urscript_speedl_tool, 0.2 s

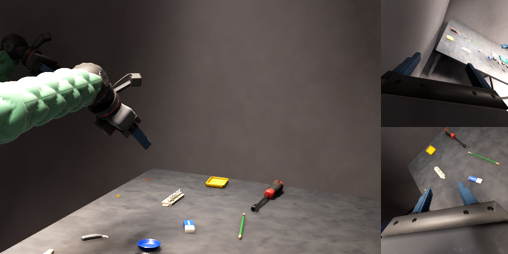R -113 306 1443, 45 66 61, 68 19 -71, 63. L -390 247 2039, 87 42 -26, -21 -17 -96, 110. Camera 517, 1 19 98, 100 -4 0

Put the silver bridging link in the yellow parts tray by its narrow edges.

speedl(in_tool([0.036, -0.045, 0.222, 0.10, -0.22, -0.40]), a=5) # right
rq_move(142) # right
speedl(in_tool([0.002, -0.001, 0.002, 0.00, 0.00, 0.00]), a=5) # left
rq_move(0) # left
